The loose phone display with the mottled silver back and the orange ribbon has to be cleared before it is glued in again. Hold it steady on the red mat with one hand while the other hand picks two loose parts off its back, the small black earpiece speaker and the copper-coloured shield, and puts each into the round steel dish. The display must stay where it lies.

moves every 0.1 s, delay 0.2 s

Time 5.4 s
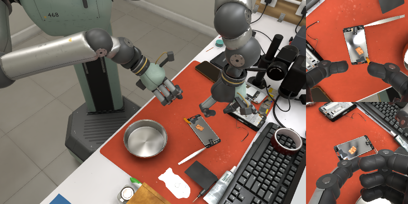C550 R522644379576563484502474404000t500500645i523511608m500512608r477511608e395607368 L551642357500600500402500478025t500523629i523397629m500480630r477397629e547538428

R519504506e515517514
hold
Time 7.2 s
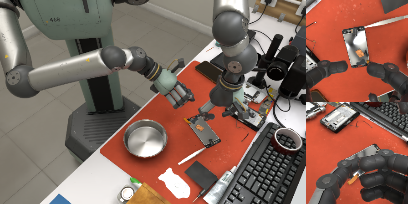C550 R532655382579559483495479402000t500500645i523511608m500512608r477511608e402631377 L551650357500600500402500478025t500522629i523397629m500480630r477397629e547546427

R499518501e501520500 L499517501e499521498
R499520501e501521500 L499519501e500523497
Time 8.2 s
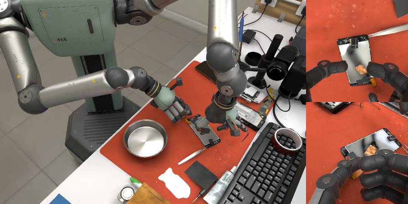C550 R532672383579558483495479402000t500500645i523511608m500512608r477511608e402647376 L551667357500600500402500478025t500522629i523397629m500480630r477397629e547562428

R505507497e505508506 L501508499500495499500m500499500
R511514495501500500500e508514511 L503517497501490499500
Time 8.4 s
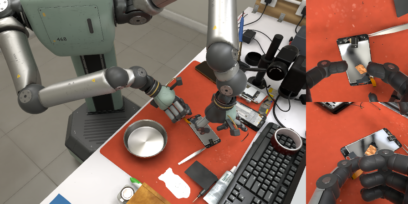C550 R532672383579558483495478402000t500500645i523511608m500512608r477511608e402647377 L551667357500600500402500478025t500522629i523397629m500480630r477397629e547562428

R510516496e507512510 L504521497501488500500
R505513498500500500500 L503519498500489500500
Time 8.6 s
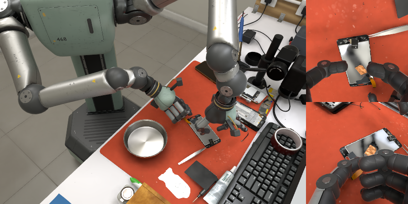C550 R533673382579559483495478402000t500500645i523511608m500512608r477511608e403648377 L552668357500600500403500475025t500522629i523397629m500480630r477397629e547563427

R500507500 L500510499
R499501501
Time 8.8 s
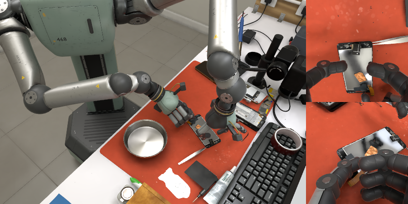C550 R536677381579559484495480402000t500500645i523511608m500512608r477511608e404651380 L553673356500600501406501466025t500522629i523397629m500479630r477397629e548566425

hold
R499499501 L499499501500499500500
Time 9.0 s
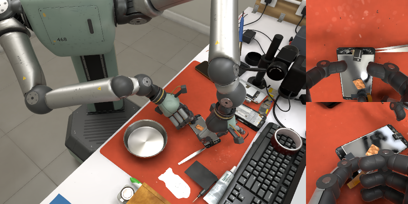C550 R537679380579559484495479402000t500500645i523511608m500512608r477511608e404652380 L553676356500600501408501462026t500522629i523397629m500479630r477397629e549568424

hold
hold
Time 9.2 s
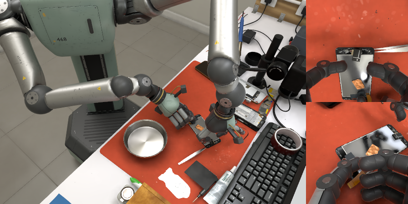C550 R536679381579559484495479402000t500500645i523511608m500512608r477511608e404652380 L553676356500600501408501462026t500522629i523397629m500479630r477397629e549568424

hold
hold
